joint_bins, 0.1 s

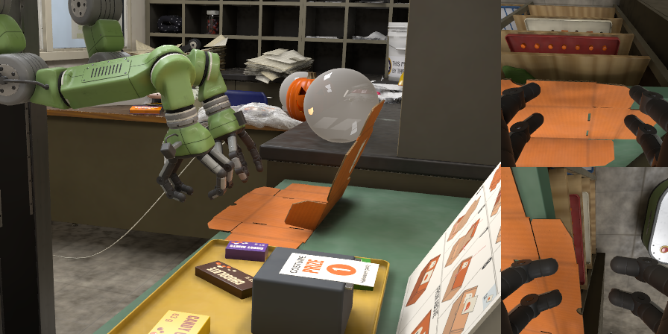R joints -8 -16 33 85 41 -108 -137, 474 -117 46, 20 14 -97, -98 2 -20, 48, tips 18 -32 131, 18 32 130, -18 32 130, -18 -31 131. L joints -19 -18 26 93 19 -93 -42, 488 93 51, 42 0 -91, -1 100 0, 93, tips 18 55 147, 18 -54 147, -18 -54 146, -18 55 147. Torso joints 770. Base. Camera 935 -1198 369, -31 93 -22, 95 32 3

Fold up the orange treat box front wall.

128 128 128 128 128 128 128 97 128 128 128 128 128 128 128 128 128 128 128 128 128 128 128 128 128 128 128 188 128 128 128 128 128 128 128 128 128 128 128 128 128 128 128 128
